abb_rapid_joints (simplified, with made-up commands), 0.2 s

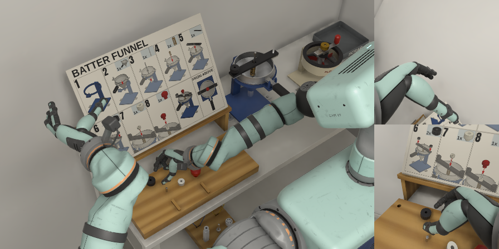R joints 66 11 -87 75 29 -55 143, 488 149 78, 6 58 -81, 99 -11 0, 23, tips 12 15 104, 12 64 106, 5 37 62. L joints 3 76 38 140 72 -79 165, 413 351 551, 82 -57 -5, -56 -82 14, 81, tips 13 10 103, 18 -89 104, 3 -89 105. Torso joints 328. Base. Camera -239 542 1230, 55 -37 -75, -57 -82 -1
T_ROB_R: MoveAbsJ [66.5,11.5,-87.1,75.2,29.0,-55.2,142.8], v10, fine, tool0;
T_ROB_R: g_MoveTo 23.2;
T_ROB_R: Set_thumb [12.2,14.7,104.4];
T_ROB_R: Set_index [12.4,64.4,105.5];
T_ROB_R: Set_middle [5.3,36.5,62.3];
T_ROB_L: MoveAbsJ [3.1,76.3,37.9,140.4,71.7,-79.1,164.9], v10, fine, tool0;
T_ROB_L: g_MoveTo 80.6;
T_ROB_L: Set_thumb [12.7,10.3,103.3];
T_ROB_L: Set_index [17.8,-89.0,104.3];
T_ROB_L: Set_middle [3.4,-89.5,105.3];
Set_torso [328.4];
Set_base [0.0,0.0,0.0];

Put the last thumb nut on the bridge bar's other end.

T_ROB_R: MoveAbsJ [66.1,10.5,-87.1,73.3,28.3,-54.3,142.5], v40, fine, tool0;
T_ROB_R: g_MoveTo 23.0;
T_ROB_R: Set_thumb [12.5,15.1,104.4];
T_ROB_R: Set_middle [5.2,36.9,61.5];
T_ROB_L: MoveAbsJ [3.1,76.3,37.8,140.5,71.7,-79.1,164.9], v10, fine, tool0;
Set_base [0.2,0.0,0.0];
